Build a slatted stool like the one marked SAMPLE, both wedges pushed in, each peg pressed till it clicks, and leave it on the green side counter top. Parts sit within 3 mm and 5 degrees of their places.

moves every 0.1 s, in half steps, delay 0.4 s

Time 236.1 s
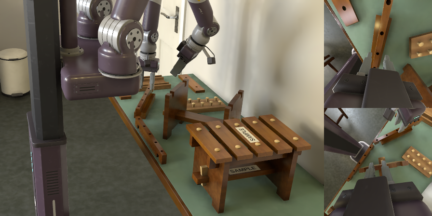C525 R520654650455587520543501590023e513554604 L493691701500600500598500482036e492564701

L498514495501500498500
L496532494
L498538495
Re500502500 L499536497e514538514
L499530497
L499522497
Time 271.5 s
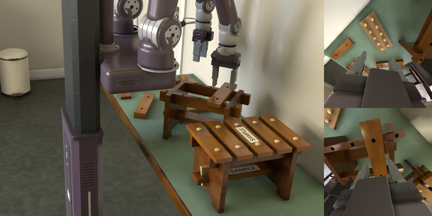C525 R564659633500600499590499457057e534544607 L549658709499600499451499413066e520540694

L505574600503536499500
L505574600503536499500
L505572600503534499500
L505570596503532497500
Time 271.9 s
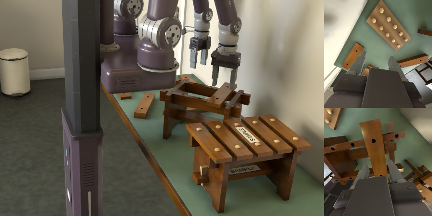C525 R564659633500600499590499457057e534544607 L550674730499600499431498427066e524556709

L504562582503530497500
L502550569503524499500
L503534550503518499500
L501522532503512499500
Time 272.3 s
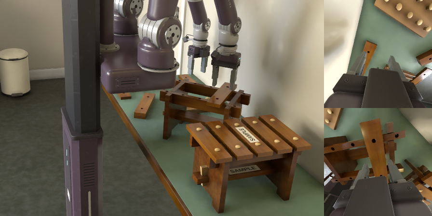C525 R564659633500600499590499457057e534544607 L552690752499600498415498448066e523577722

L501510515
hold
L500498500503500499500
hold
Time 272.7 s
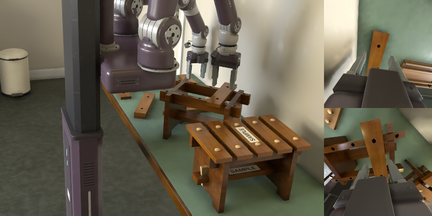C525 R564659633500600499590499457057e534544607 L552701767499600498407499464066e520597728

hold
L499496497
hold
hold
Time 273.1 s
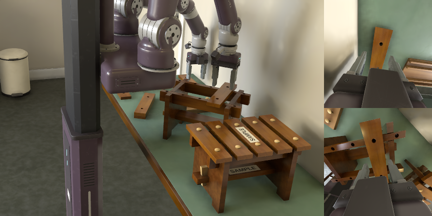C525 R564659633500600499590499457057e534544607 L553703769499600499406499467066e520600728

hold
L494512498
L492526499501498498500
L492534499
L496532499
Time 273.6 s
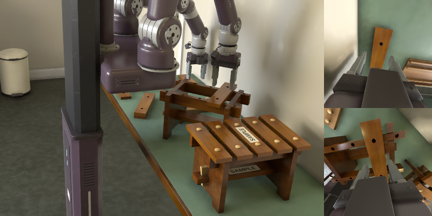C525 R564659633500600499590499457057e534544607 L553703769499600500406499467066e520600728

L499526497
L499516497
L499510497
L499508497
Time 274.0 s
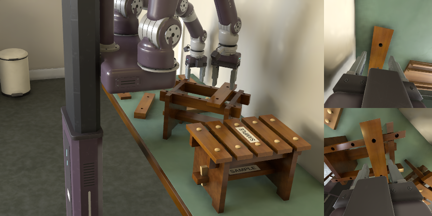C525 R564659633500600499590499457057e534544607 L552708769500600500406500466066e519605728

hold
hold
L499498497502500501460
L499498497502500501460
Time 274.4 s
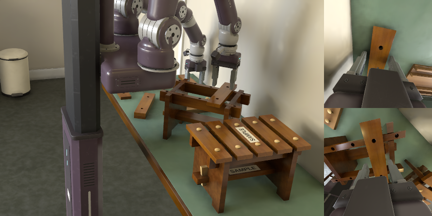C525 R564659633500600499590499457057e534544607 L552713769500600500406500466066e518611727

L499496497500500500460
hold
hold
L497498497500500500460
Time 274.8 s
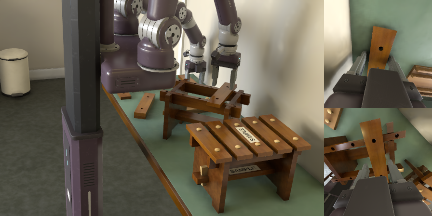C525 R564659633500600499590499457057e534544607 L552713769500600500406500466066e518612727

L497496497500500500490
L499486497500500500490
L499474497500500500490
L499462497
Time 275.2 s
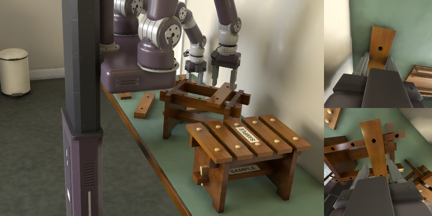C525 R564659633500600499590499457057e534544607 L552713769500600500406500466049e518612727

L499458497
L499462497
L499470497
L499482497
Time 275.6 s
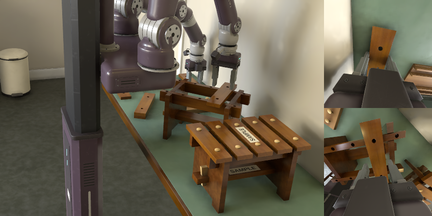C525 R564659633500600499590499457057e534544607 L552711769500600500406500466049e519608728

L499492497
hold
hold
R509496482502500501500 L499480485502504501500
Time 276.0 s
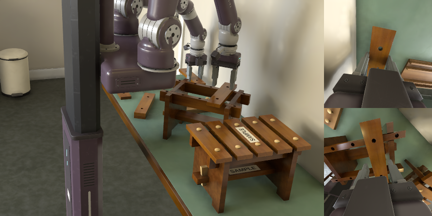C525 R564659633500600499590499457057e534544607 L552704769500600500406500466049e519600728

R521494461 L497462467502506501500
R534490436502500501500 L498438448500510500500
R544488416 L496422430498514499500
R553486404 L496408419498518499500
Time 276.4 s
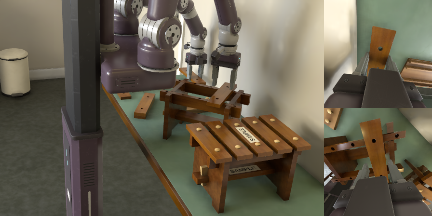C525 R565659633500600499591499458057e534544607 L551703769500600500406500466049e519600728

R553486402 L496404413497518501500
R550486412 L497402411499518502500
R542488426 L496406409497520501500
R531492445 L496414402497520501500
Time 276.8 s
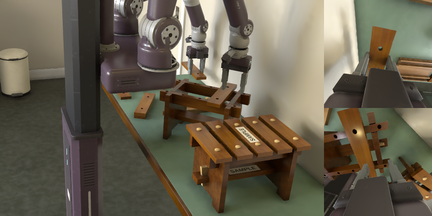C525 R573657618499600501591501458057e537543599 L551690757501600501403501474049e521581725

R518494462 L494424395497520501500
R510496480 L493440386497520501500
L495454381497520501500
L495472375497520501500
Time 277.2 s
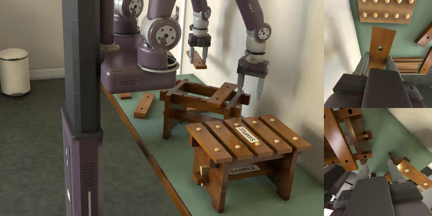C525 R583655601499600501591501458057e542542590 L551670739501600501401501488049e521558714

R498498499 L494486372497520501500
L492494371497520501500
Re498500499 L494498372498518499500e516484427
L494502372498518499500
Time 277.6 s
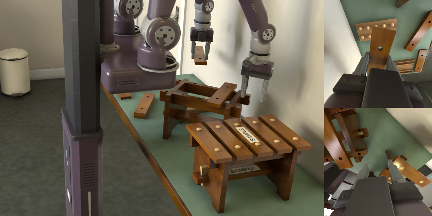C525 R584654598499600500591501457057e543542588 L550659714501600501400501503049e519542698

L494504372498518499500
L494506372497518501500
L494508372497520501500
L495510375498520499500
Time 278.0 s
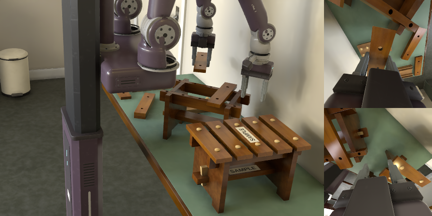C525 R584654598500600500591500458057e543542588 L549658687500600501401500517049e521537681

L494512378498518499500
L494512391496516500500
L496510409496514500500
L497506435498510499500
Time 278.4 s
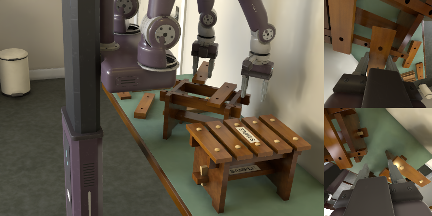C525 R584654598500600500591501458057e543542588 L548660660500600502405499530049e523537663

L497504456498506499500
L497502480
hold
hold
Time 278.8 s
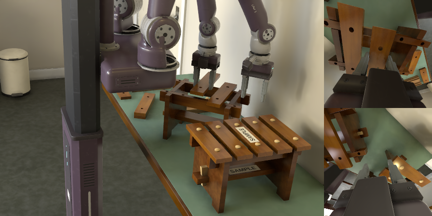C525 R584654597500600500591501458057e543542588 L547662638500600501409500541049e523540648

hold
L498498499
hold
R497498503
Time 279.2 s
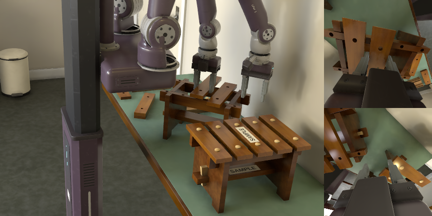C525 R584654597500600500591501458057e543542588 L547663634500600500409500542049e523541644

hold
hold
hold
hold
hold
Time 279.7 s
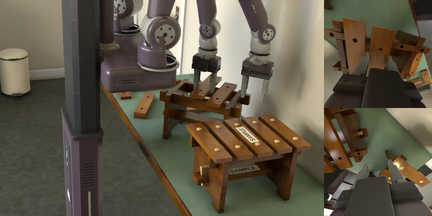C525 R584654598500600500591501458057e543542588 L547663634500600500409500542049e523541644

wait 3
Re493506497 L496504499e493508502
L496510499501500498500
L494512498
L497510497
L496510499
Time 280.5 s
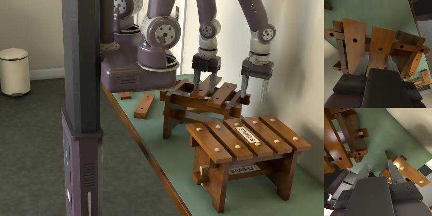C525 R584654598500600500591501458057e543542588 L547663634500600500409500542049e523541644

L498508499
hold
L497500501500500500510
L497500501500500500507
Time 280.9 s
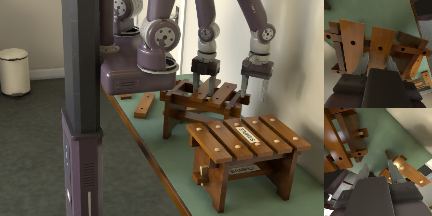C525 R584654598500600500591501458057e542543587 L547666633501600500409500542049e523544643

hold
hold
L497496501
L497482501
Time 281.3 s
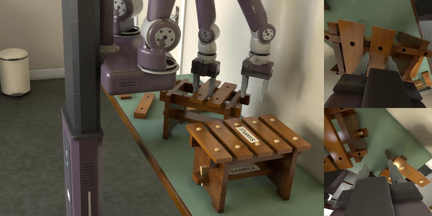C525 R584654598500600500591501458057e542543588 L547667633500600500409500542059e523545643

L497468501
L497464501
L497468501
L497478501
hold
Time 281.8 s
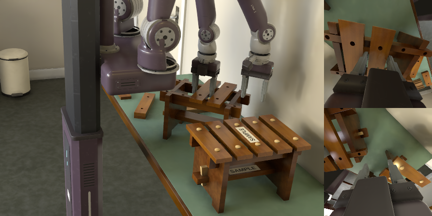C525 R584654598499600500591501458057e542543588 L547666633500600500409500542056e523544643

hold
hold
hold
hold
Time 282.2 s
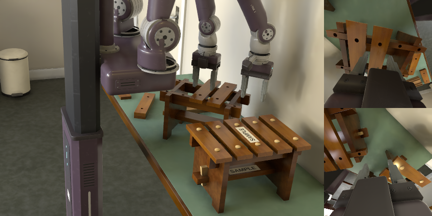C525 R584654598500600500591501458057e542543588 L547659633501600500409500542056e519539645

L497500503
hold
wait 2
L496482500
L496466500
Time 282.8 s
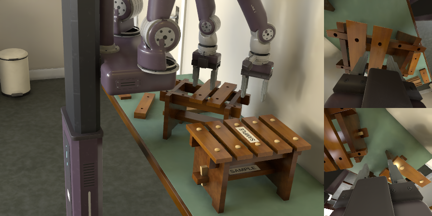C525 R584654598500600500591501458057e542543588 L547659633500600500409500542056e519539645

L497462501
L500468500
L498482499
L497494501
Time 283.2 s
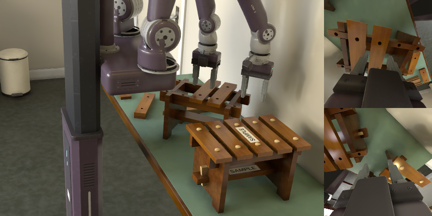C525 R584654598499600500591501458057e542543588 L546657633500600500409500542056e518538645

hold
hold
B499500500
B491500500
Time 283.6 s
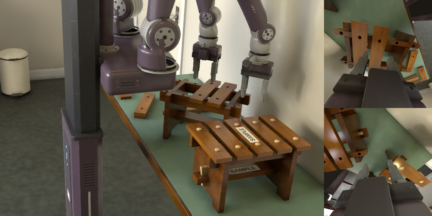C525 R584654598500600500591501458057e542543588 L546652633500600500409500542056e515534647

B476500499
B461500499
B451501499
B449501499
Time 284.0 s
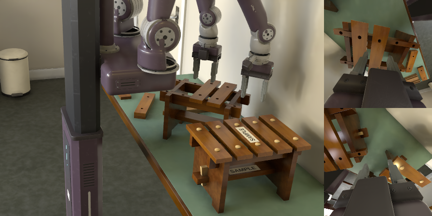C525 R584655598499600500591501458057e542543587 L546652633500600500409500542056e515534647

L497498501 B454500499
B466500499
B484500500
hold
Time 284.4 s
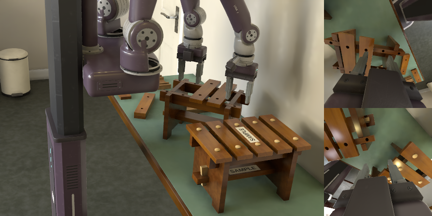C525 R567654591500600501590500457057e527542582 L529652627500600500410500543056e500534642

hold
hold
hold
hold
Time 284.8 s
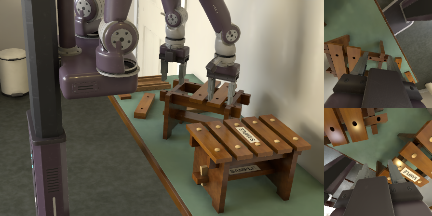C525 R555654587500600501590500457057e514543578 L517652623501600500410501543056e487534637

hold
hold
hold
L493498519
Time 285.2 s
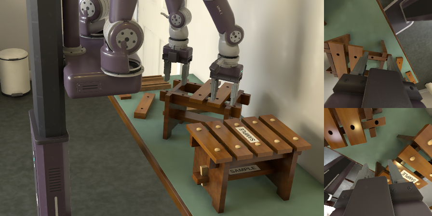C525 R557655588499600500590501457057e514543578 L519652624500600500410500543056e487534637

L483498541500498500500
L470498568500494500500
L464498591500492500510
L462498608500492500500
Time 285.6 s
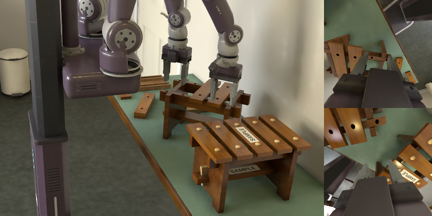C525 R557655588499600500590501457057e514543578 L519652624500600500410500543056e487534637

R497498501 L459498615499492502500
L459498617502492501500
L457502616502492501500
L457514614502492501500
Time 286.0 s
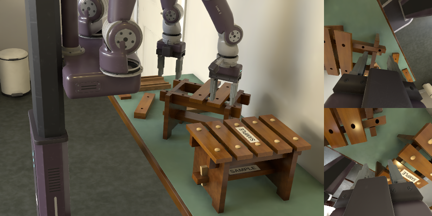C525 R557654588500600500590501457057e514543578 L513652640500600499408501539066e486532645

L461532611502490501500
L464558596504490501500
L470580581504490500500
L475596567503490499500e551584585
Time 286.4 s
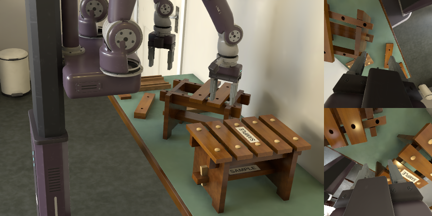C525 R557654588500600500590501457057e514543578 L505653665500600498406501534066e483529661

L479604556501492498500e547598586
L485604552501492498500
L483600551503492499500
L484588543503492499500
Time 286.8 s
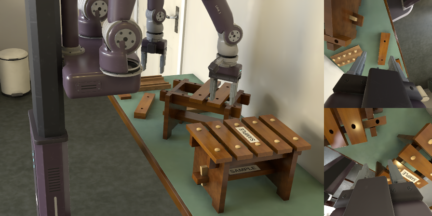C525 R557654588500600500590501457057e514543578 L499667685500600500404500526066e488538678

L487574534503494499500
L491554524503496499500
L494536517
L497518507
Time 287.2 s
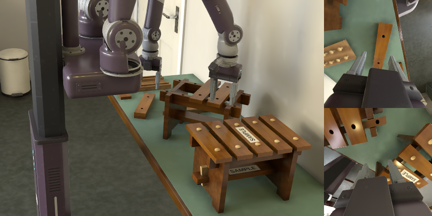C525 R557654588500600500590500457057e514543578 L495689697500600499402500521066e495560696

hold
hold
L498498499500498500500
hold
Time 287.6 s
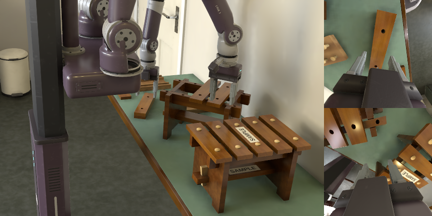C525 R557654588500600500590500457057e514543578 L493700702500600499402500518066e495573704

hold
hold
hold
L499498497
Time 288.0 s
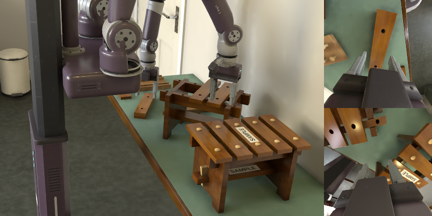C525 R556654588500600500590501457057e514543578 L493700702500600499402500518066e495574704

L501498496
hold
hold
hold
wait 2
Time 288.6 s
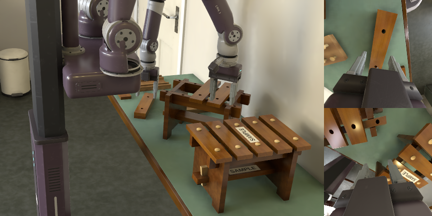C525 R556654588500600500590500457057e514543578 L494700701500600499402500518066e495574704

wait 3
L493512495
L490526492502502501500
L494532493
L498530495
L497524497501500498500
L498518499
L498512499
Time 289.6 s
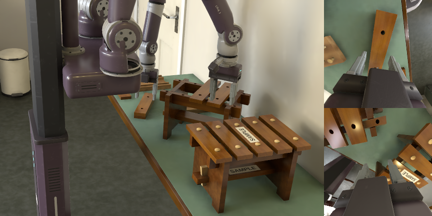C525 R556654588500600500590500457057e514543578 L493703701500600500402500518066e496577704

L498508499
hold
L499500497
L501498498500500500460
